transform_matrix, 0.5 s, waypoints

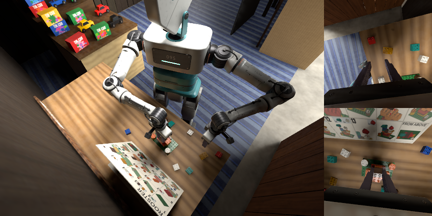R 446 41 90, 0 0 -100, -45 -89 0, 30. L 377 300 83, 0 0 -100, 89 -46 0, 51. Base. Camera 749 195 938, -50 -22 -84, -34 94 -4
right matrix: 0.893 -0.449 0.003 0.446 -0.449 -0.893 0.003 0.041 0.001 -0.004 -1.000 0.090; gripper: 0.030
left matrix: 0.456 0.890 0.003 0.377 0.890 -0.456 -0.003 0.300 -0.001 0.004 -1.000 0.083; gripper: 0.051
base: 0.000 0.000 0.000

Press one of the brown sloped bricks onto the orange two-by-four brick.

right matrix: 0.889 -0.457 0.002 0.446 -0.457 -0.889 0.004 0.041 0.000 -0.005 -1.000 0.089; gripper: 0.051
left matrix: 0.456 0.890 0.002 0.378 0.890 -0.456 -0.003 0.300 -0.001 0.003 -1.000 0.083
